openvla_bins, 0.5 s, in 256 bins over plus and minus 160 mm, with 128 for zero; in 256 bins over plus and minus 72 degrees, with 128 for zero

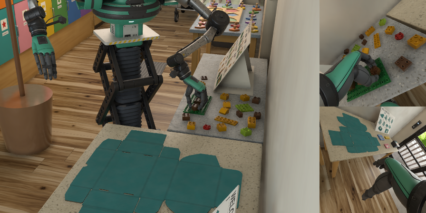R -423 -138 1644, -1 90 44, 44 40 -81, 96, tips 15 -12 123, 21 106 124, 4 106 125, -13 107 122, -28 104 102. L 159 -3 1885, -2 91 42, -96 -13 24, 23, tips 15 -25 124, 24 -64 125, 7 -63 125, -10 -43 56, -22 -42 51. Base. Camera 843, 2 -90 -44

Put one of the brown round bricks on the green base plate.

128 128 128 128 128 128 255 128 128 128 128 128 128 128 128 128 128 128 128 128 128 128 128 124 126 128 128 128 24 128 128 128 128 128 128 128 128 128 128 128 128 128 128 128 128 128 128
